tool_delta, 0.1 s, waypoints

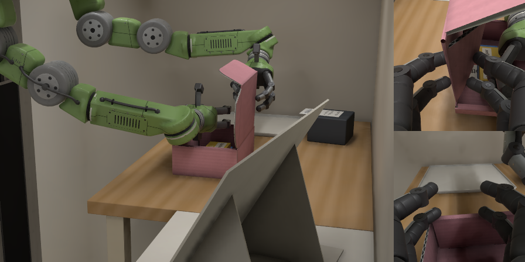R 42 365 1574, 33 12 94, 94 -1 -33, 50, tips 18 -33 146, 18 33 146, -18 33 147, -18 -33 147. L 143 320 1520, -17 53 -83, -98 0 20, 24, tips 18 23 145, 18 -17 144, -18 -18 145, -18 17 144. Base. Camera 464, 0 25 97, 100 0 0

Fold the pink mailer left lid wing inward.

R493498501500499500501t500500500i500500500m500501500r500500501 L497499497500500500543t501524500i500479502m500481502r500519502 B500500500
